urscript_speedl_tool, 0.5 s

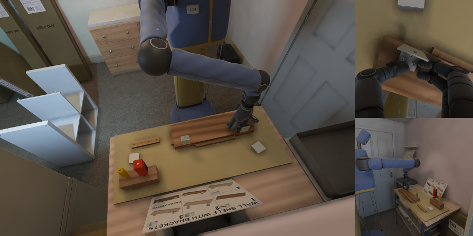R 298 853 513, 1 100 0, -86 1 -52, 16, tips 0 -21 158, 15 18 160, -15 17 160. Camera 914, -6 82 57, 100 7 0

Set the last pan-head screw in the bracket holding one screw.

speedl(in_tool([-0.015, 0.000, -0.024, 0.00, 0.00, 0.00]), a=5)
rq_move(199)
set_thumb([0.000, -0.016, 0.000])
set_index([0.000, 0.016, 0.000])
set_middle([0.000, 0.016, 0.000])
